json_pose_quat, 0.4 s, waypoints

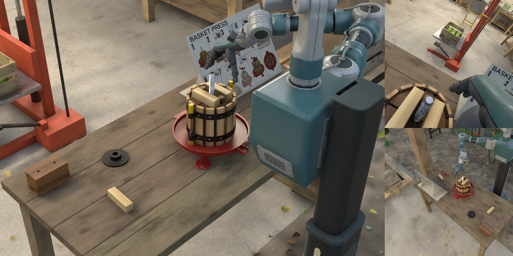R 510 -226 283, 1 19 -98, 100 0 1, 96, tips 15 -16 121, 21 106 124, 4 110 123, -13 111 119, -28 109 99. Base. Camera -572 988 1258, 57 -57 -59, -71 -71 0
{"arm": {"position": [0.510, -0.226, 0.283], "rotation": [0.064, -0.704, -0.704, -0.071], "gripper": 0.096, "thumb": [0.015, -0.016, 0.121], "index": [0.021, 0.106, 0.124], "middle": [0.004, 0.110, 0.123], "ring": [-0.013, 0.111, 0.119], "little": [-0.028, 0.109, 0.099]}, "base": [0.000, 0.000, 0.000]}

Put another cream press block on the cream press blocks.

{"arm": {"position": [0.515, -0.215, 0.231], "rotation": [0.060, -0.701, -0.707, -0.071], "thumb": [0.015, -0.016, 0.122], "index": [0.021, 0.110, 0.122], "little": [-0.028, 0.108, 0.099]}}
